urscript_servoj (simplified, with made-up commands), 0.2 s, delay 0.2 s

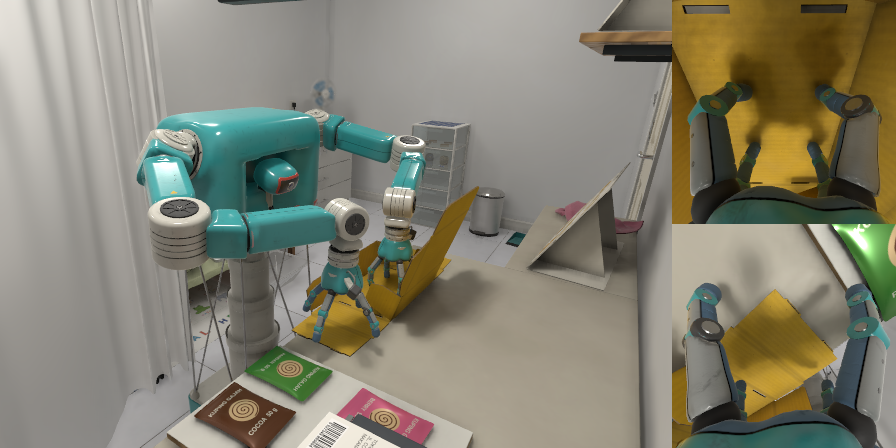R joints 66 50 -64 100 -103 92 60, 465 -223 847, 0 -6 -100, -100 -2 0, 126, tips 0 -81 118, 81 0 119, 0 81 119, -81 0 118. L joints 81 25 -82 83 -97 79 118, 459 39 815, 0 0 -100, 73 69 0, 89, tips 0 51 124, 51 0 123, 0 -51 123, -51 0 123. Torso joints 406. Base. Camera 857 -856 1327, -51 79 -34, 84 55 2
right: servoj([1.1485, 0.8703, -1.1110, 1.7430, -1.8045, 1.6074, 1.0506])
right: rq_move(0)
right: set_thumb([0.000, -0.081, 0.118])
right: set_index([0.081, 0.000, 0.119])
right: set_middle([0.000, 0.081, 0.119])
right: set_ring([-0.081, 0.000, 0.118])
left: servoj([1.4169, 0.4331, -1.4291, 1.4479, -1.6911, 1.3710, 2.0569])
left: rq_move(75)
left: set_thumb([0.000, 0.051, 0.124])
left: set_index([0.051, 0.000, 0.123])
left: set_middle([0.000, -0.051, 0.123])
left: set_ring([-0.051, 0.000, 0.123])
set_torso([0.406])
set_base([0.000, 0.000, 0.0000])

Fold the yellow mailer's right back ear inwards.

right: servoj([1.2529, 0.7496, -1.1195, 1.2860, -1.7593, 1.5516, 0.4319])
right: set_ring([-0.082, 0.000, 0.118])
left: servoj([1.4054, 0.4264, -1.4396, 1.4411, -1.7010, 1.3600, 2.0566])
left: rq_move(74)
left: set_index([0.049, 0.000, 0.125])
left: set_middle([0.000, -0.052, 0.124])
left: set_ring([-0.057, 0.000, 0.124])
set_base([0.000, 0.000, -0.0001])
